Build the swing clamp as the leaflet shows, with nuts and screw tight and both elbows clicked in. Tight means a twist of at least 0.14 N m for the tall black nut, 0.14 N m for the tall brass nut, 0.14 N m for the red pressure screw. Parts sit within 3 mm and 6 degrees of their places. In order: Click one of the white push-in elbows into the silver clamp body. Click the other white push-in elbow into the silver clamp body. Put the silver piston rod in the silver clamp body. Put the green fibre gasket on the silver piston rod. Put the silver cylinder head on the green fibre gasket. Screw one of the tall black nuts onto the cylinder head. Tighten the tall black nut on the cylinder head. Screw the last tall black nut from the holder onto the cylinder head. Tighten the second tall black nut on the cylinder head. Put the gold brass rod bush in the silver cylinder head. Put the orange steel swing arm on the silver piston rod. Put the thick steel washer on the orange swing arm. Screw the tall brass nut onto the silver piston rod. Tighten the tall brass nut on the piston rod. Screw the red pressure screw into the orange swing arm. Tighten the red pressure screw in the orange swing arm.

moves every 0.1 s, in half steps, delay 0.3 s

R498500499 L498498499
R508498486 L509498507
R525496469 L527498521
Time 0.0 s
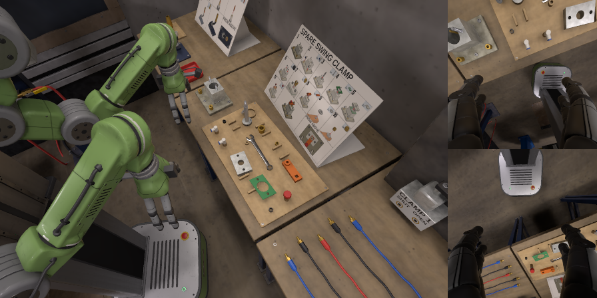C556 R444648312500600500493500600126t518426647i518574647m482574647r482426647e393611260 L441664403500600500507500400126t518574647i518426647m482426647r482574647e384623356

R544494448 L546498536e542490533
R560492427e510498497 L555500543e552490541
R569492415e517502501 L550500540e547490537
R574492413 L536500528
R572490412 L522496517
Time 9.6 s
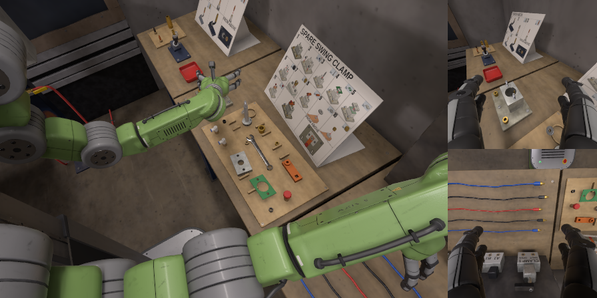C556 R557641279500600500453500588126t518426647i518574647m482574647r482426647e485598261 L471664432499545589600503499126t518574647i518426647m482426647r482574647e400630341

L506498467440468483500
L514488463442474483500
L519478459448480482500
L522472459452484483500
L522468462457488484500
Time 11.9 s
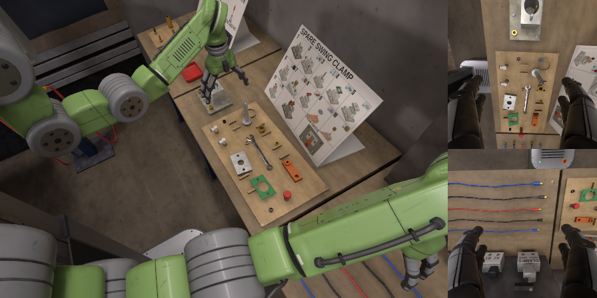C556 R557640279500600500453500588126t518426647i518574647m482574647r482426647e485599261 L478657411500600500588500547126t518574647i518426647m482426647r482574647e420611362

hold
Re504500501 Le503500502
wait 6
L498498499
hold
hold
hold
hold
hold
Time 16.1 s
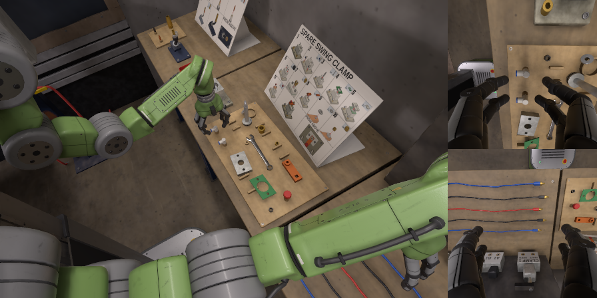C556 R557640279500600500453500588126t518426647i518574647m482574647r482426647e485600261 L464689398500600500589500545052t518539647i518471647m482471647r482529647e404630348

Lt500496500i500500499m500500499r500500499
L498502499t500492499i500505498m500505498r500495498
L498514499t500500501i500492502m500492502r500508502
L498528499
L500536500
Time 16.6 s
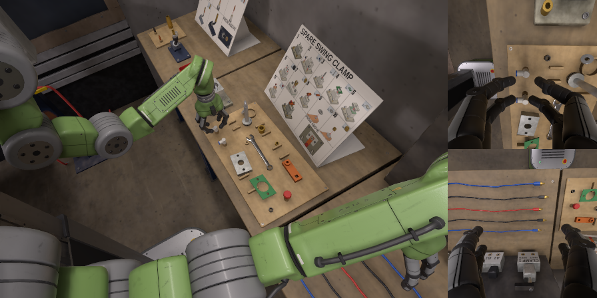C556 R557640279500600500453500588126t518426647i518574647m482574647r482426647e485600261 L464689398500600500589500545032t518527646i518479645m482479645r482521645e404630348

L500534500
L498528499
L498522499
L498514499
L498506499
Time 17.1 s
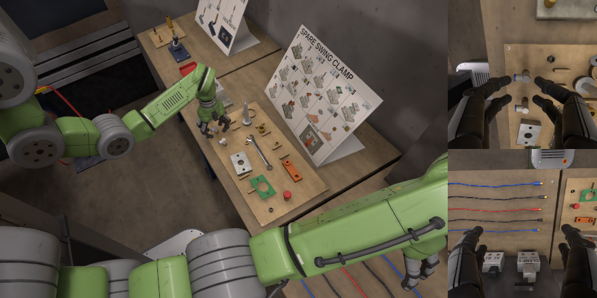C556 R557640279500600500453500588126t518426647i518574647m482574647r482426647e485600261 L464697398499600500589501545037t518527647i518474647m482474647r482526647e404631349

L497502500
hold
hold
Lt500497500i500503500m500503500r500497500
Lt500495500i500505500m500505500r500495500
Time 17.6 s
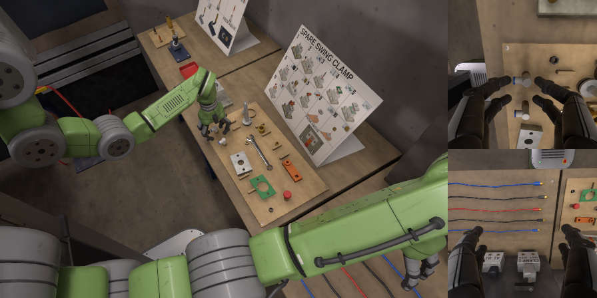C556 R557640279500600500453500588126t518426647i518574647m482574647r482426647e485600261 L464699398500600500589500545038t518527647i518473647m482473647r482527647e404632349

Lt500495500i500505500m500505500r500495500
Lt500495500i500505500m500505500r500495500
Lt500495500i500505500m500505500r500495500
Lt500497499i500504499m500504499r500496499
Lt500492497i500512496m500510496r500490496
Lt500488495i500520492m500516493r500484493
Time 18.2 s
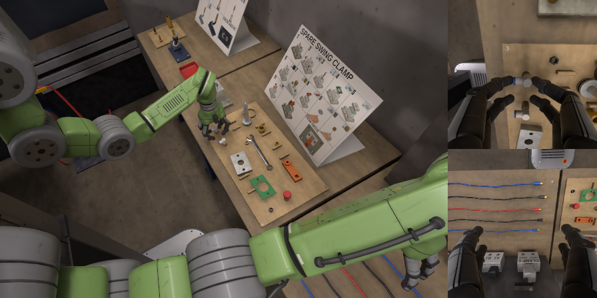C556 R557640279500600500453500588126t518426647i518574647m482574647r482426647e485600261 L464699398500600500589500545027t518521647i518478647m482479647r482521647e404632349

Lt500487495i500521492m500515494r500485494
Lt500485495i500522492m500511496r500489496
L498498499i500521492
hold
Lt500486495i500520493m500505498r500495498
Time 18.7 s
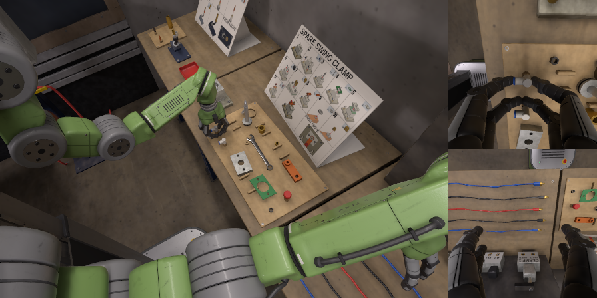C556 R557640279500600500453500588126t518426647i518574647m482574647r482426647e485600261 L464699398500600500589500545024t518520646i518480646m482494641r482506641e404632349

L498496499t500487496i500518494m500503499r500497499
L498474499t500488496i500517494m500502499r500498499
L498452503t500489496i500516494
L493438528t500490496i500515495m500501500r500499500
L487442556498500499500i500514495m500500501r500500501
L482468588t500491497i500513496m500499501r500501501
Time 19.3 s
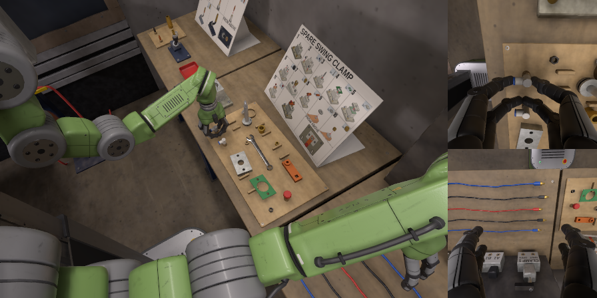C556 R557640279500600500453500588126t518426647i518574647m482574647r482426647e485600261 L464698397500600500589500545024t518520647i518480647m482494642r482506642e404632348

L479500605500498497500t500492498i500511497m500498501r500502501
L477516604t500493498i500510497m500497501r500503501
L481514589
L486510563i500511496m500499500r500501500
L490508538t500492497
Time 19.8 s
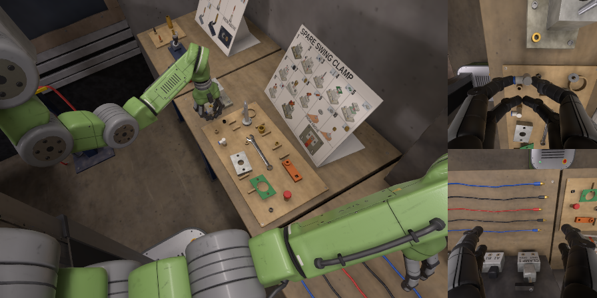C556 R557640279500600500453500588126t518426647i518574647m482574647r482426647e485600261 L461688413501600499589499545024t518520647i518480647m482492643r482508643e408628357

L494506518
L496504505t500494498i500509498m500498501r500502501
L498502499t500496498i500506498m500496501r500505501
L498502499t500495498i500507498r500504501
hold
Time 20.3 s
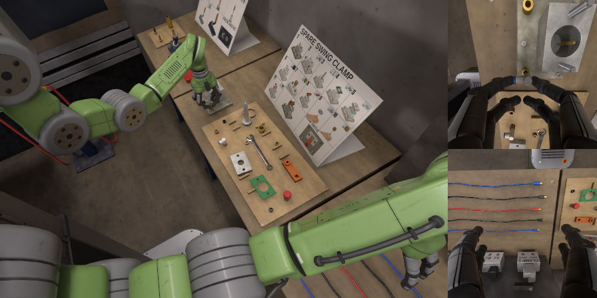C556 R557640279500600500453500588126t518426647i518574647m482574647r482426647e485600261 L458691429502600499589499545024t518520647i518480646m482490644r482510644e411626366

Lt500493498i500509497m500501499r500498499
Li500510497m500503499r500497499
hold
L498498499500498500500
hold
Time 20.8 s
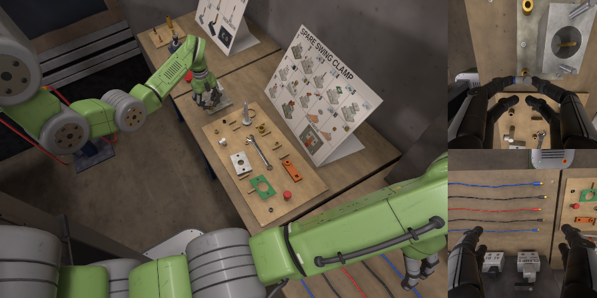C556 R557640279500600500453500588126t518426647i518574647m482574647r482426647e485600261 L458692429502600500589499545024t518520646i518480647m482488644r482512644e411626366

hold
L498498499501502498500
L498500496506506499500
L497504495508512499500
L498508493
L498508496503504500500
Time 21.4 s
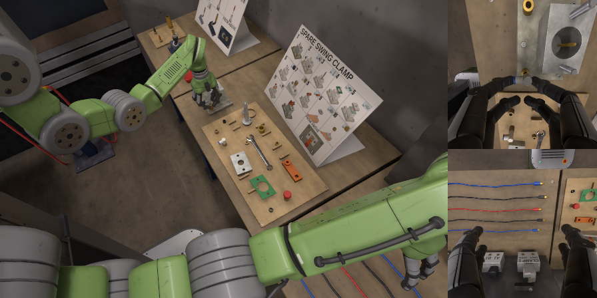C556 R557640279500600500453500588126t518426647i518574647m482574647r482426647e485600261 L458692429502600500589498546024t518520647i518480647m482490644r482511644e411626366

L498508499
L498508499
hold
L498502499
L498500499
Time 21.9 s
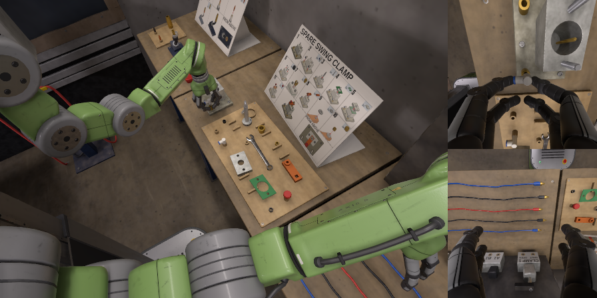C556 R557640279500600500453500588126t518426647i518574647m482574647r482426647e485600261 L458694428502600504591496541024t518520647i518480647m482490644r482511644e410628364

hold
hold
L498508499
L498514499t500495499i500507498m500499500
L498512499t500498499i500503499m500499500
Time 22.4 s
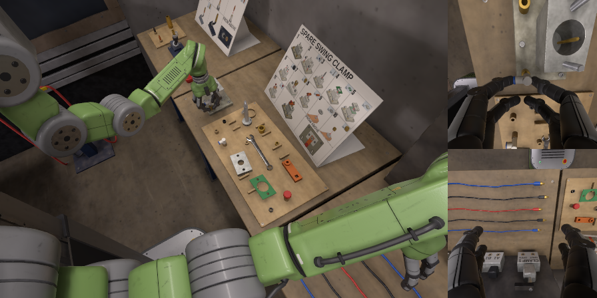C556 R557640279500600500453500588126t518426647i518574647m482574647r482426647e485600261 L457695428502600504591496541024t518520646i518480647m482490644r482511644e410628364

Lt500501500i500499500r500501500
Li500499500m500499500r500502500
Lt500502500i500498500m500498500r500503500
Lt500502500i500498500m500497500r500503500
Lt500504500i500496500m500496501r500504501
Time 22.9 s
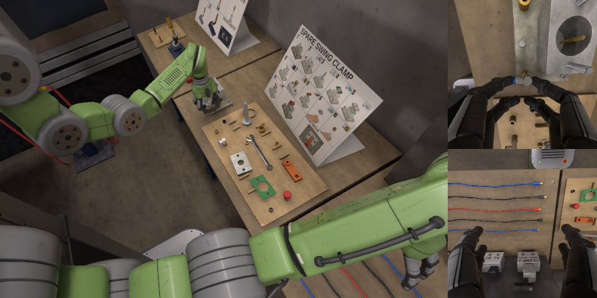C556 R557640279500600500453500588126t518426647i518574647m482574647r482426647e485600261 L458697428502600504591497541027t518521647i518478647m482489644r482511644e410629364

Lt500502500i500498500m500492502r500508502
Lm500491502r500509502
Lm500492502r500508502
L498496499m500494501
L500478500
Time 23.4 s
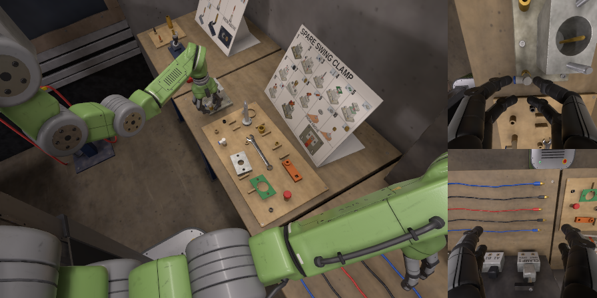C556 R557640279500600500453500588126t518426647i518574647m482574647r482426647e485600261 L458697428502600504591496541034t518525647i518475647m482483645r482518645e410629364

L502462501499498502500
L508468506496492502500r500501500
L511484509492488504500
L508494506
hold
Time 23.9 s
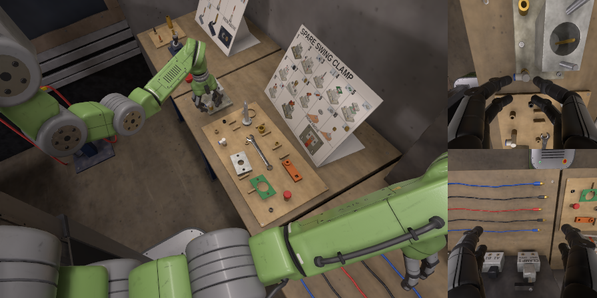C556 R557640279500600500453500588126t518426647i518574647m482574647r482426647e485600261 L458692429502600503590497543034t518525647i518475647m482475646r482524646e411627365

hold
hold
hold
hold
Lt500495500i500506500m500504500r500495500
